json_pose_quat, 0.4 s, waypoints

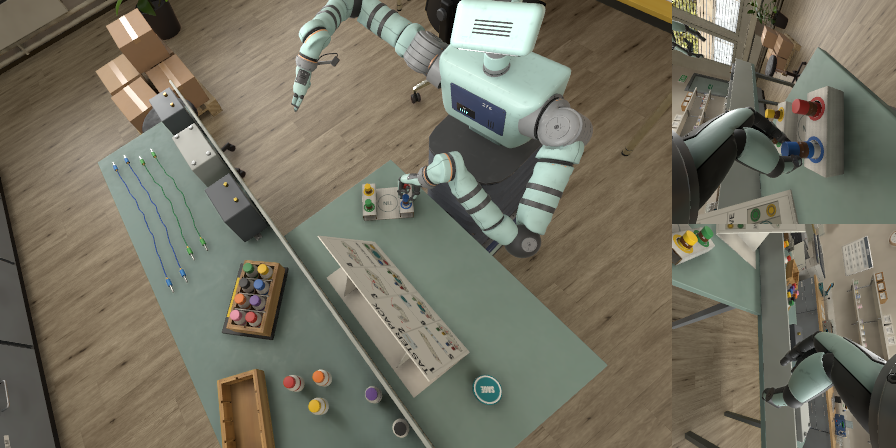R 459 -422 260, 20 -37 -91, 88 48 0, 25, tips 12 13 104, 13 65 105, 5 37 62. L 426 -8 81, 40 5 -91, -16 99 -2, 8, tips 14 -25 104, 14 -52 105, 5 -38 52. Base. Camera 844 406 1092, -18 -45 -88, -72 67 -19
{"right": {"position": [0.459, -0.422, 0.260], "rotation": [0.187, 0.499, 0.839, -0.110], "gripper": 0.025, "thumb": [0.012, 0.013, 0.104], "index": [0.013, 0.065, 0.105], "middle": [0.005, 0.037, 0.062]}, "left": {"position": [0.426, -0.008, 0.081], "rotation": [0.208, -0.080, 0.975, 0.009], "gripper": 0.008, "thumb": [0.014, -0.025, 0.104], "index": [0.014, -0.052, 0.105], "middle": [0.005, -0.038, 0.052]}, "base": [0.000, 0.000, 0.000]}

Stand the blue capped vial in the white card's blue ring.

{"right": {"position": [0.458, -0.422, 0.260], "rotation": [0.187, 0.499, 0.839, -0.111], "middle": [0.005, 0.037, 0.061]}, "left": {"position": [0.426, -0.008, 0.072], "rotation": [0.209, -0.081, 0.975, 0.009], "gripper": 0.000, "thumb": [0.015, -0.037, 0.101], "index": [0.015, -0.040, 0.101], "middle": [0.005, -0.037, 0.053]}}
